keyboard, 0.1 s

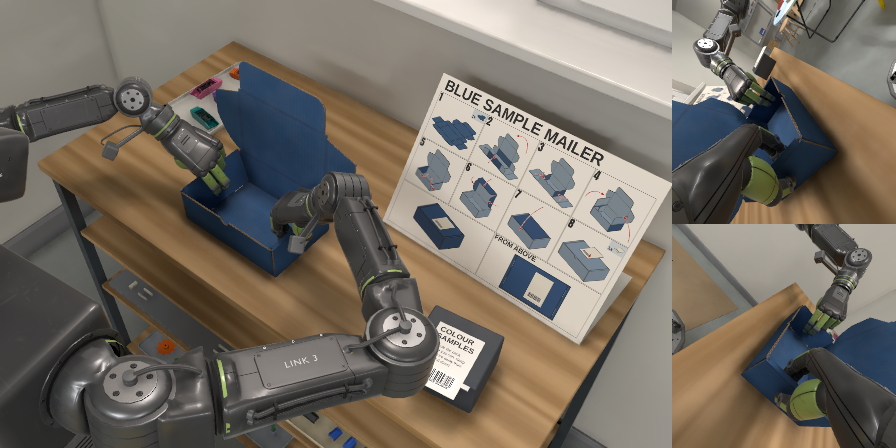R -73 955 842, 6 99 13, -82 -3 57, 3, tips 15 42 124, 23 61 125, 5 60 124, -10 43 56, -22 42 51. L -241 952 989, 26 94 21, -77 7 63, 15, tips 14 -31 124, 23 -62 125, 6 -61 124, -10 -43 56, -22 -42 51. Base. Camera 999, 0 73 68, 100 0 0

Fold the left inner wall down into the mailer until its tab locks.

R> x3 L> i1 x15
